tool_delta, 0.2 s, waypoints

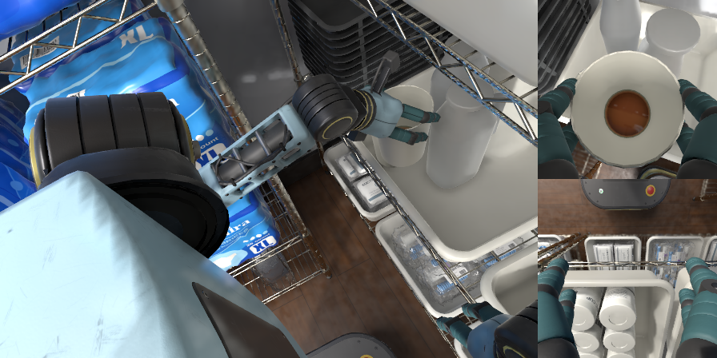R 114 516 25, 0 100 0, -40 0 92, 112, tips 19 -66 131, 19 66 131, -19 66 131, -19 -66 131. L 85 502 420, 53 72 45, 65 0 -76, 91, tips 19 53 131, 19 -54 132, -19 -51 133, -19 51 132. Camera 773, -26 81 53, 95 30 0

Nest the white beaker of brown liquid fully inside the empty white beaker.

R500500500500500500500 L529451522504500496486t500493501i500512501m500511501r500489501
